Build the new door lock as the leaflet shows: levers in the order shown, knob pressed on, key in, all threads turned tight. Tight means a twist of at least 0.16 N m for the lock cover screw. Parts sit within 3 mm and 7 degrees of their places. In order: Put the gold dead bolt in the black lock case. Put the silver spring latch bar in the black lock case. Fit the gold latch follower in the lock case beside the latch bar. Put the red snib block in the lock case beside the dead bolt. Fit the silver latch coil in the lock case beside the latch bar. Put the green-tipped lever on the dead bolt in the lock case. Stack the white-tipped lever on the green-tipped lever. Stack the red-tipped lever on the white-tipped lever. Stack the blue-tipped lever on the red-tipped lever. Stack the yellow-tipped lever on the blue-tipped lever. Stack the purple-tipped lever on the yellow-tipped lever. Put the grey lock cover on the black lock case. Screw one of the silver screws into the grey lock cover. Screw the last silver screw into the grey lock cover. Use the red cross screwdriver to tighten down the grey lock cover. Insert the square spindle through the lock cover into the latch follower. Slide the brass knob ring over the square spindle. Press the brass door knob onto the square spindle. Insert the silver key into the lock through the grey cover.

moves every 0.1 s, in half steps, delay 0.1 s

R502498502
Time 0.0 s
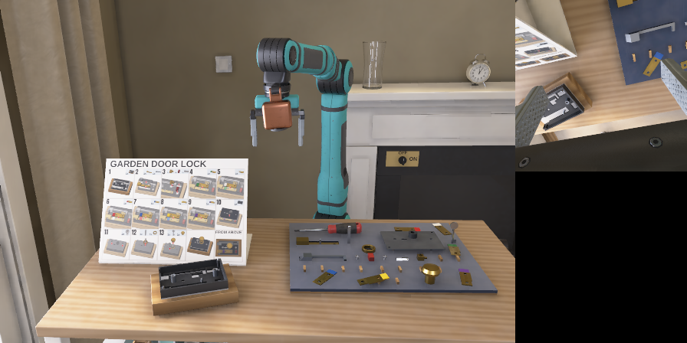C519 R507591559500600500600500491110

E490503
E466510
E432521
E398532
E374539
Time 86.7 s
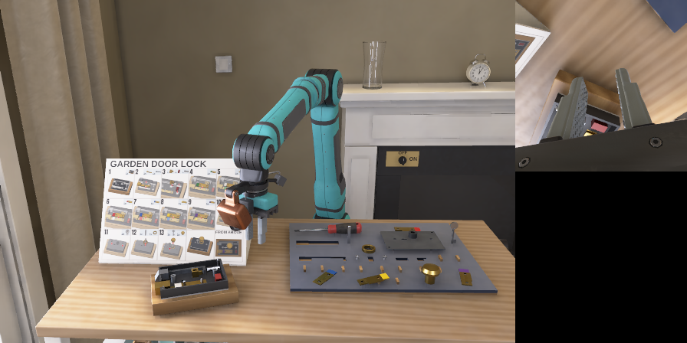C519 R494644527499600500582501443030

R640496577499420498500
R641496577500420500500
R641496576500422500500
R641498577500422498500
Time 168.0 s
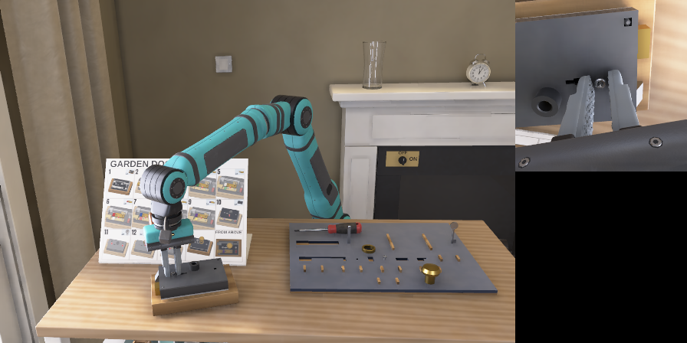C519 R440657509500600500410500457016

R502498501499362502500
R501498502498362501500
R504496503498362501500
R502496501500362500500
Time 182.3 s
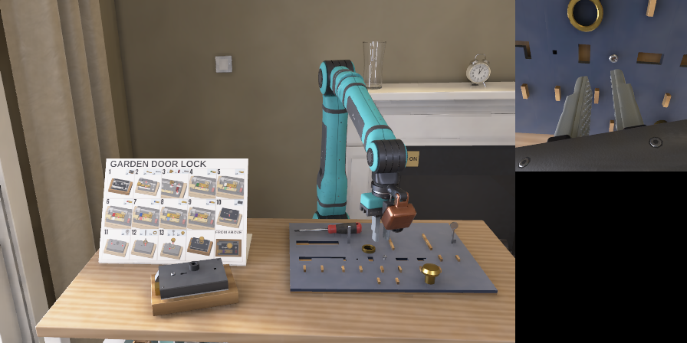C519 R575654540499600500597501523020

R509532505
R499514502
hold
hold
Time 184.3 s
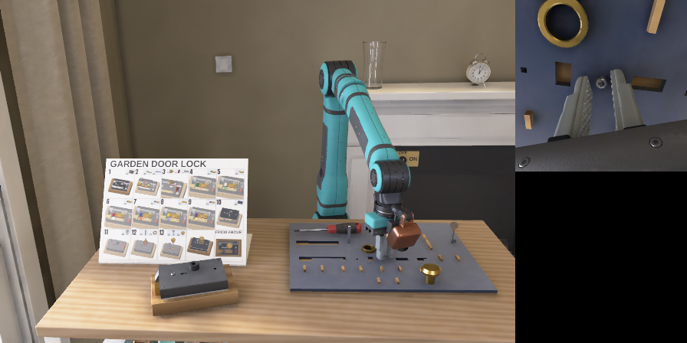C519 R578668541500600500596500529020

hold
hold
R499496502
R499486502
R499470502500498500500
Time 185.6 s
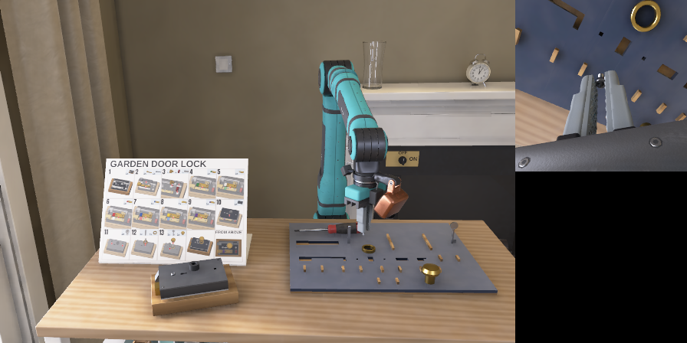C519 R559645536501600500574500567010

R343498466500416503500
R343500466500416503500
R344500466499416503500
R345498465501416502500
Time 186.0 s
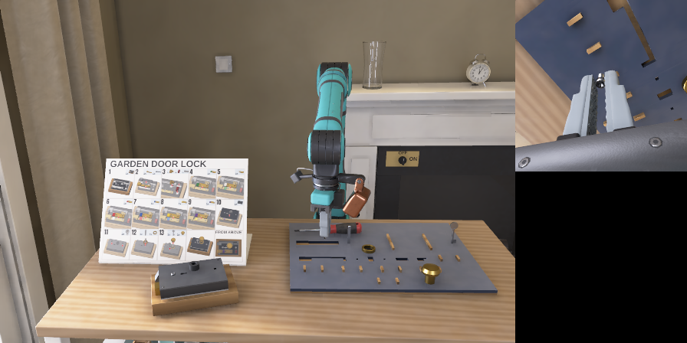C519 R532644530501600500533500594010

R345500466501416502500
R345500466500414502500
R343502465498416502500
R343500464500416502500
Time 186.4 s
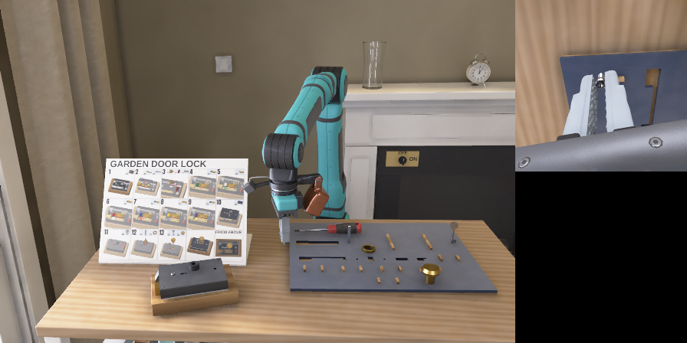C519 R506644524501600500482500598010

R344504466500422502500
R348508466499428502500
R360518469499442502500
R379526472501458503500
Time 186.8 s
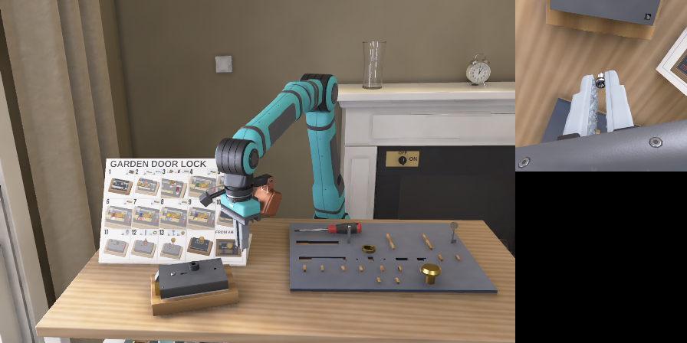C519 R479645518501600500440501580010

R417534482500476503500
R454536488
R484524496
R497512500
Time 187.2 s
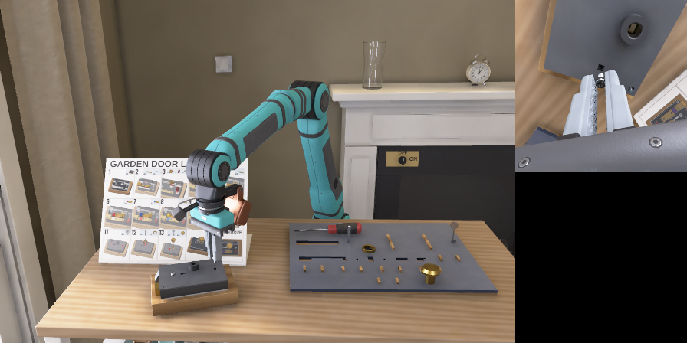C519 R465650514500600500429500571010

hold
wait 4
R504496501
hold
hold
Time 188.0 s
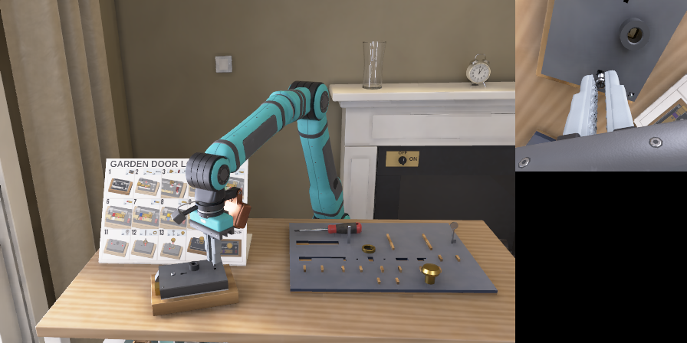C519 R465652514500600500429500571010

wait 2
R504498501
R504500501
R504504501
R504506501
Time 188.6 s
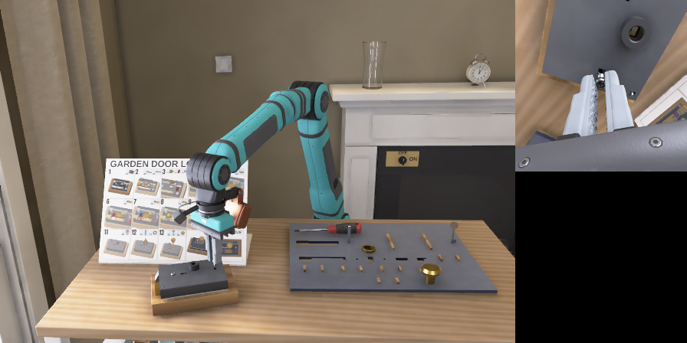C519 R465652514500600500429500571010

R501508501
R501508501
R501510501
R503510503
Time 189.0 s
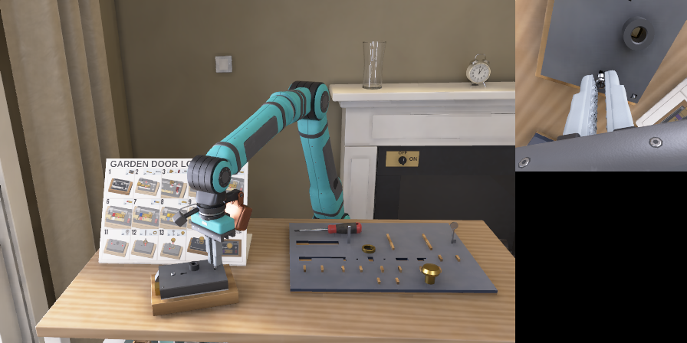C519 R465654514500600500429500571010

R503510503
R503508503
R501506501
hold
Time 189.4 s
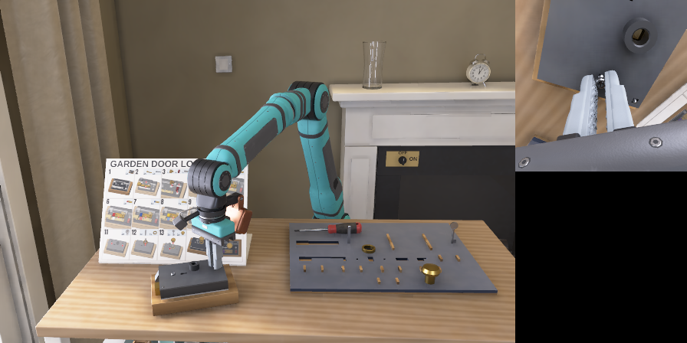C519 R465656514500600500429500571010

R501496501
hold
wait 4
R501496501500546500500
R501496501500592500500
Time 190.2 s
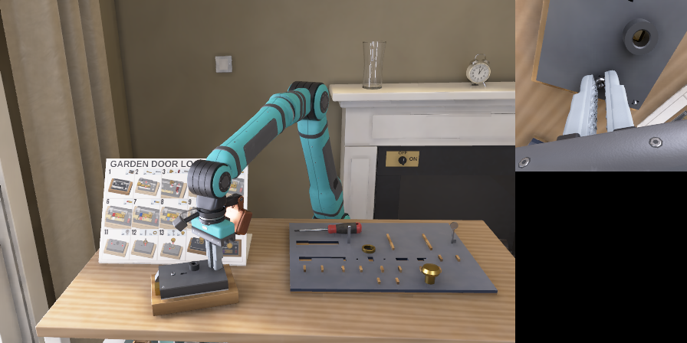C519 R465656514500600500429500571010

R501496501500628500500
R502496501500636500500
R502496501499638502500
R502496502500638502500
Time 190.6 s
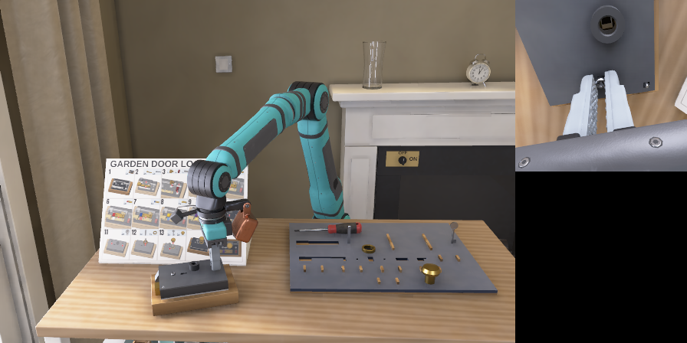C519 R465656514500600500474500597010

R502496502500638502500
R502496501498638501500
R501496502498638501500
R501496502498638501500
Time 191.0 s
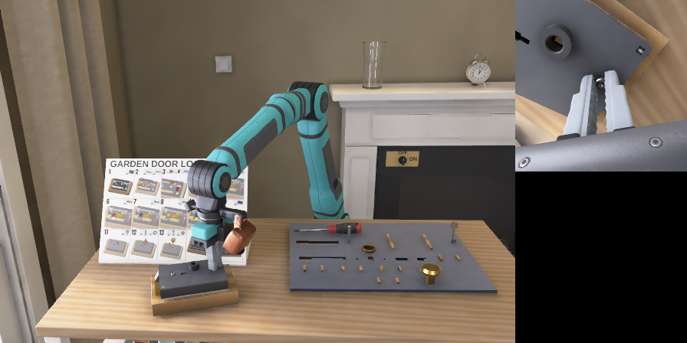C519 R465656514500600501562500578010

R502496501500636500500
R501496503500636500500
R501496502500638500500
R502498502500638502500
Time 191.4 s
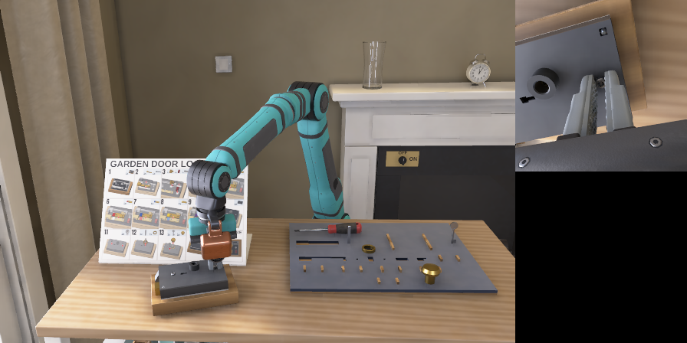C519 R465656514501600500600499508010

R502496502500638502500
R503496503501638502500
R504496502500638500500
R503498503500638500500
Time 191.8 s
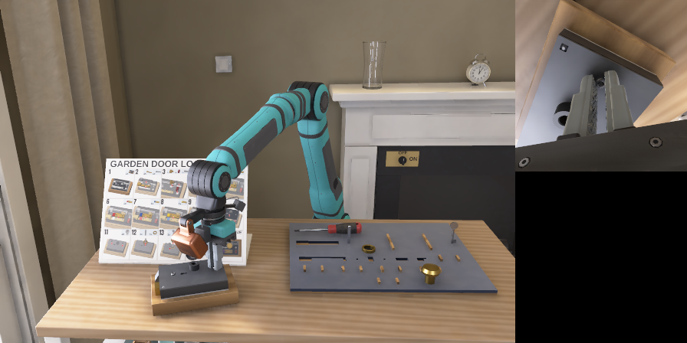C519 R465656514500600500573500432010

R503498502500638500500
R504498502502638501500
R504498503502638500500
R502498502502638500500
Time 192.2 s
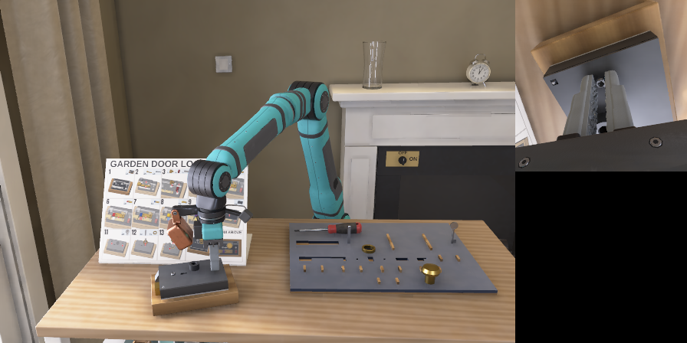C519 R465656514500600499499499400010

R502498502500638498500
R503498501499638498500
R503498500500638500500
R501498501501636499500
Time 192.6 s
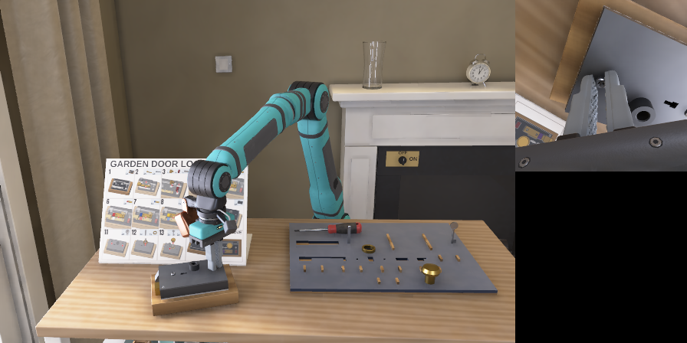C519 R465656514500600500426500433010

R502498501500636500500
R502498501500630500500
R502498500500592500500
R502496502500548500500
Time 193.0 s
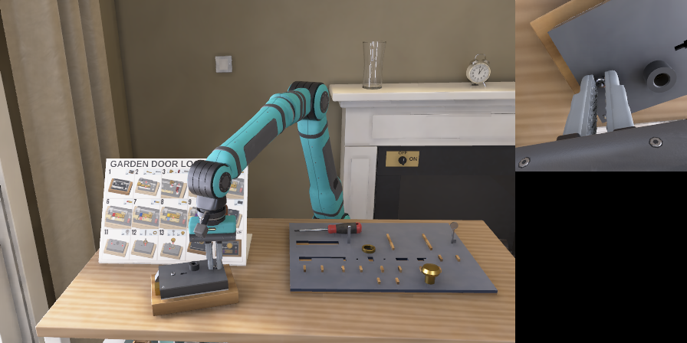C519 R465656514500600500400500498010

hold
hold
hold
R502496501500454500510
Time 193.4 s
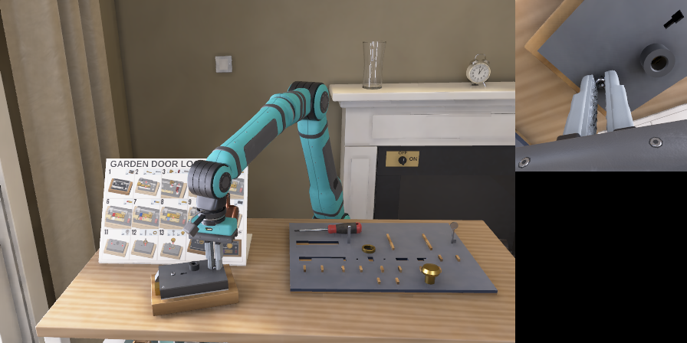C519 R465656514500600500404500529010

R502496501500408500506
R502496501500372500500
R502498502500364500500
R502498500500362500500
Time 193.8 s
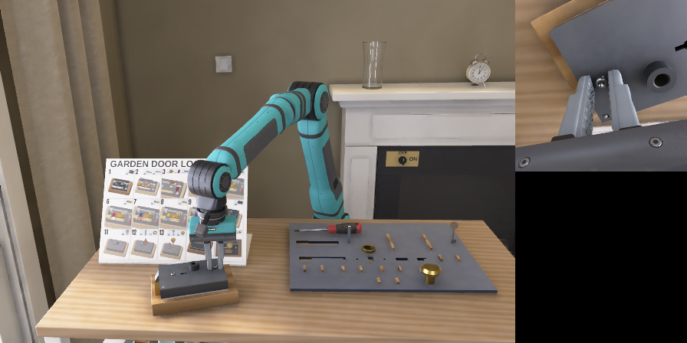C519 R465656514500600500400500498016

R502498501500362500500
R502496501500362500500
R503496503499362499500
R502496503499362498500
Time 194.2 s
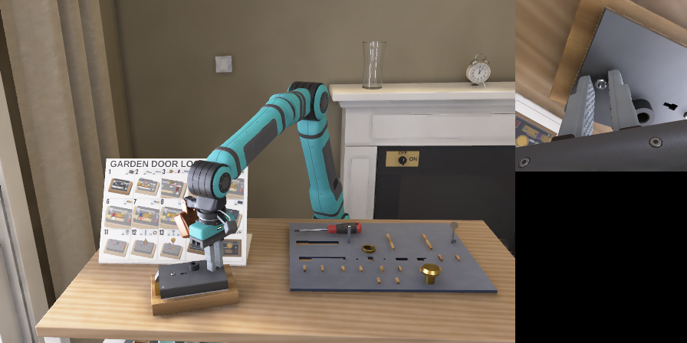C519 R465656514500600501442500418016

R501498502500362500500
R500498502498362500500
R502498500498362500500
R502496502498364500500
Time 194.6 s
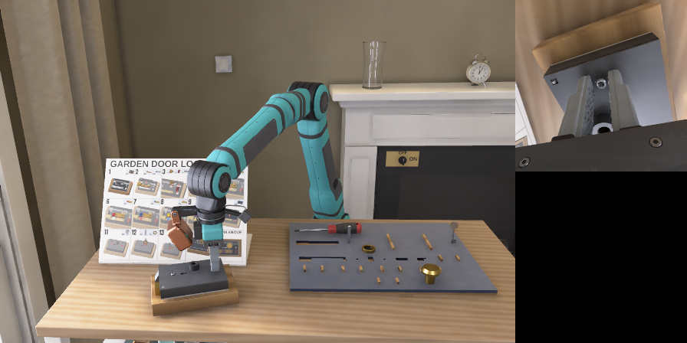C519 R465656514500600501511501401016

R502496501500364500500
R502496501500362500500
R501496501500362500500
R502496503499362498500
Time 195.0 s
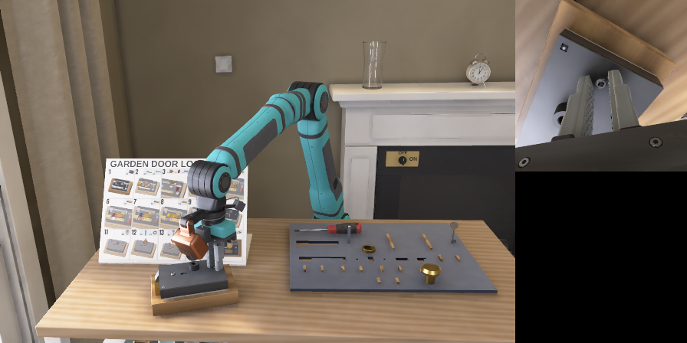C519 R465656514500600501586500449016

R503496503499362498500
R502498502500362500500
R502498500498362500500
R502498501498364499500
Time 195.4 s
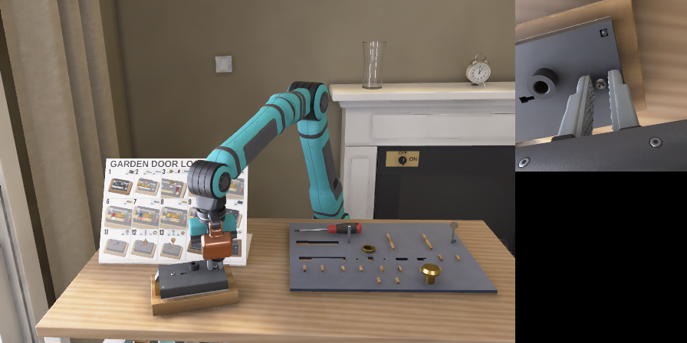C519 R465656514500600501596500529016

R502496501498362499500
R502496501500362500500
R501496502500362500500
R501496502500364500500
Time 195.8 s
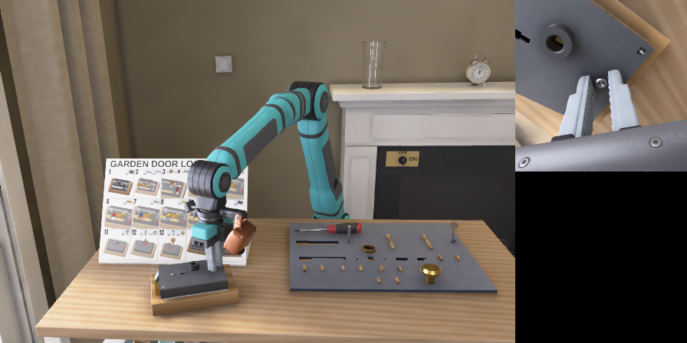C519 R465656514500600500552500585016

R502498501500364500500
R502496502500362500500
R502496502500370500500
R501496503500408500500
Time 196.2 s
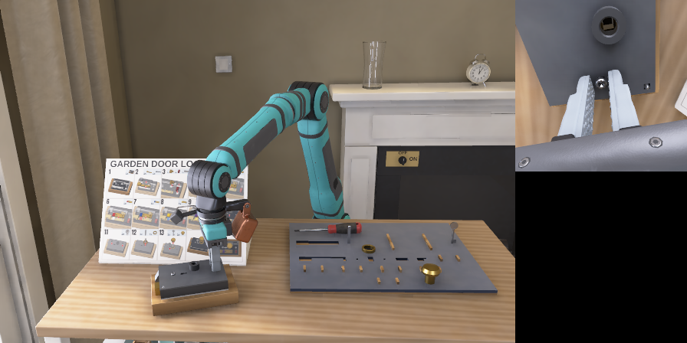C519 R465656514500600500463500593016

R502498501500452500500
hold
hold
hold
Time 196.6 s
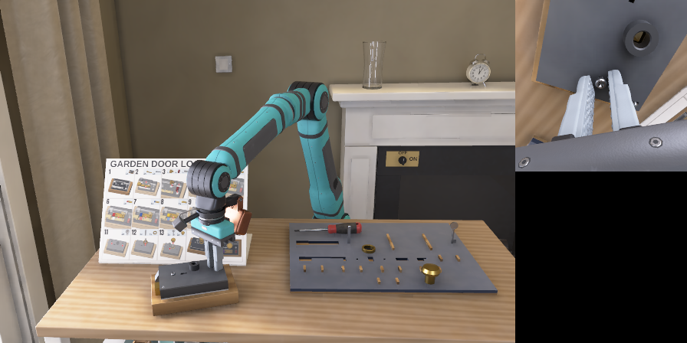C519 R465656514501600500429500570016

R503496503501502501484
hold
hold
hold
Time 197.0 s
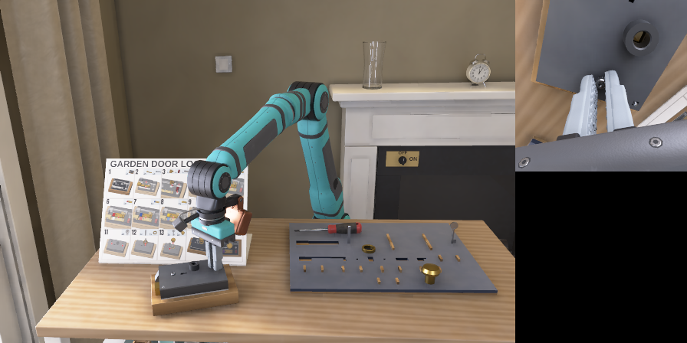C519 R465656514500600501429500571010

R501496501500524500500
R501496501500568500500
R501496501500610500500
R502496501499632502500
R502496501499636502500
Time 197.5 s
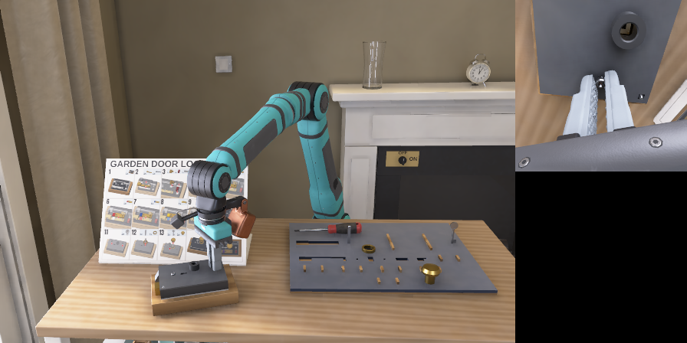C519 R465656514500600501455499589010

R502496501499638502500
R502496502498638500500
R502496502498638500500
R503496501498638501500
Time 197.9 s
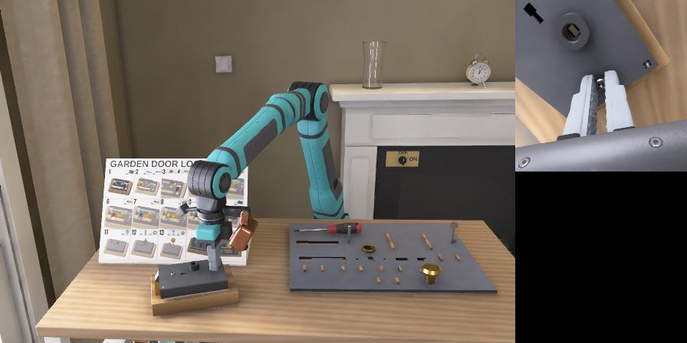C519 R465657514500600501535499594010

R503496501500638500500
R501496501500638500500
R502496501499638502500
R502496501499638502500
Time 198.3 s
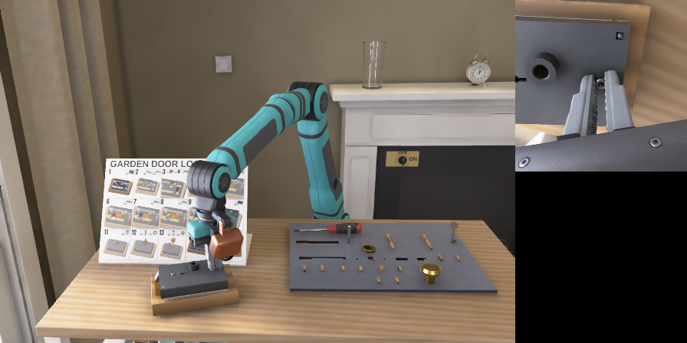C519 R465657514501600500593499538010

R502496502500638502500
R502496502500638502500
R502496501500638502500
R503496501501638502500
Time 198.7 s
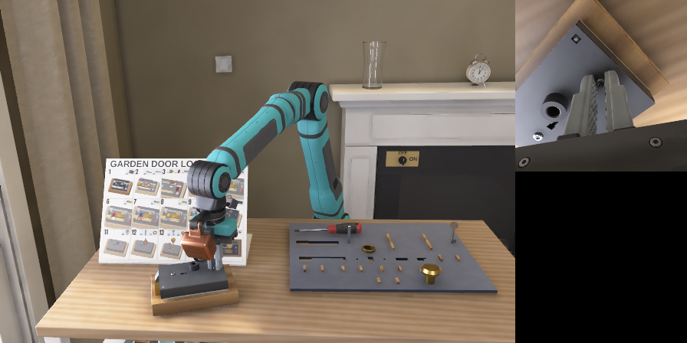C519 R465657514500600500590500457010

R501496502500636500500
R502496501500636500500
R502496501500638500500
R502496501502638501500
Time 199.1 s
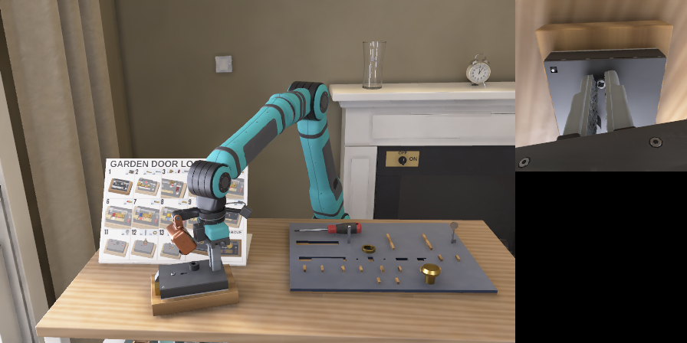C519 R465657514500600500530500405010

R502496502502638500500
R502496502500638500500
R503496501501638502500
R503496501501638502500
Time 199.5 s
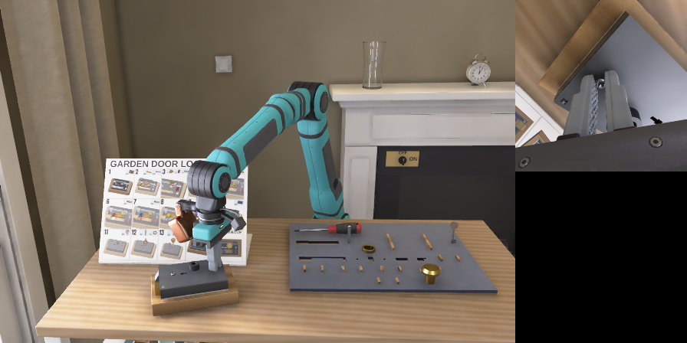C519 R465657514500600500450500413010

R501496501500638500500
R502496501500638500500
R502496501500638500500
R502496502500614500500
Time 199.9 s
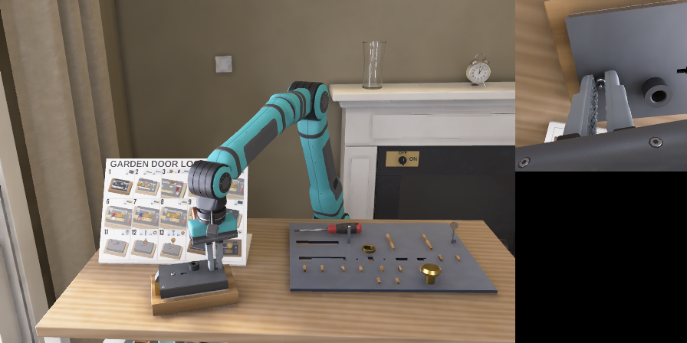C519 R465657514500600500402500478010

R502496502500570500500
hold
hold
hold
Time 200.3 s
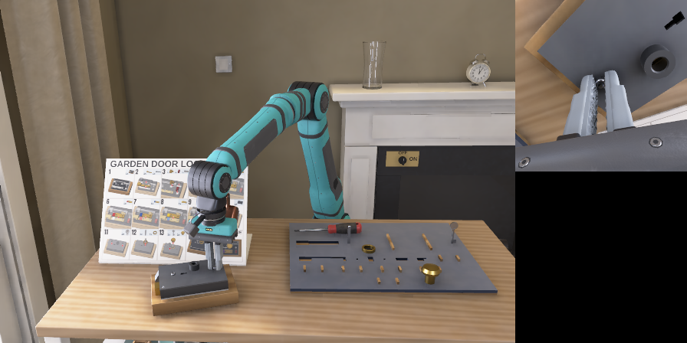C519 R465657514500600500404500529010

hold
R502496501500454500510
R502496501500408500506
R502496501500370500500
